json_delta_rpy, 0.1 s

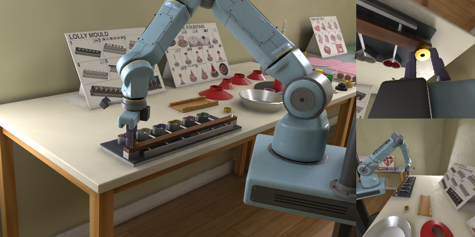R 514 135 848, 0 0 -100, -9 100 0, 27. Base. Camera 145 1149 1303, 22 -91 -34, -96 -26 7

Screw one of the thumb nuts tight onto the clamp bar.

{"arm": {"position": {"x": -2.0, "y": 0.7, "z": 0.0}, "rotation": {"roll": 0.0, "pitch": 0.0, "yaw": -11.3}, "grip": 0.30}}
